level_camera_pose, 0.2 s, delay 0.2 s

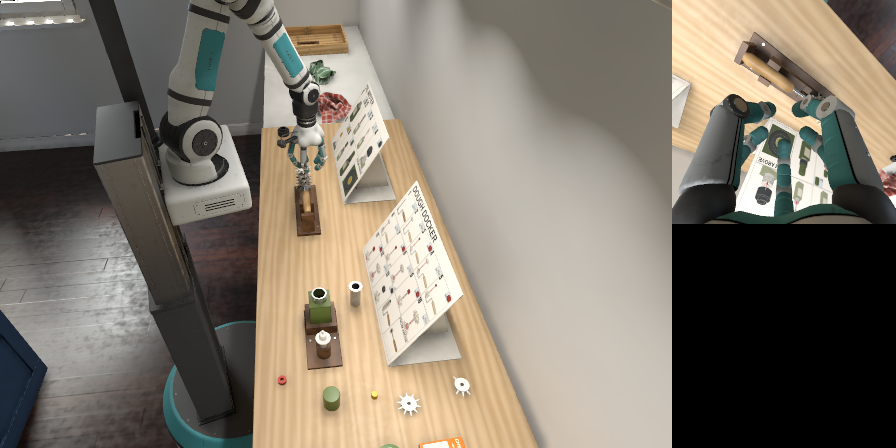R -100 851 1236, 0 100 1, 22 -1 98, 42, tips 0 -29 146, 28 -9 147, 17 24 146, -17 23 146, -28 -9 146. Base. Camera 1059, -1 67 74, 100 2 0
R475713559500600501522499598042t500500500i500500500m500500500r500500500l500500500 B500500500

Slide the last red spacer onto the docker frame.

R483713534500600500522500598042t500499500m500500501
